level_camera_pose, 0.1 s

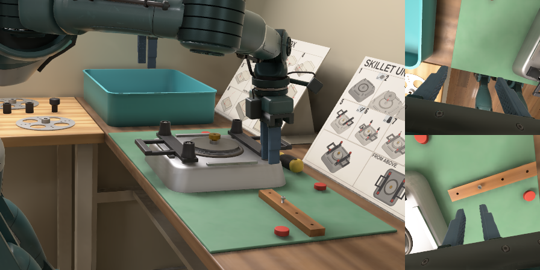R 149 330 1139, 8 100 2, 27 0 -96, 25. L -132 230 1601, 1 100 0, 36 -1 -93, 80. Base. Camera 1241, 1 25 97, 100 -6 0
R537583535508600502527500404025 L467557650501600500536499407080 B500500500

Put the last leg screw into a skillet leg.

R543588532510599502523500403025
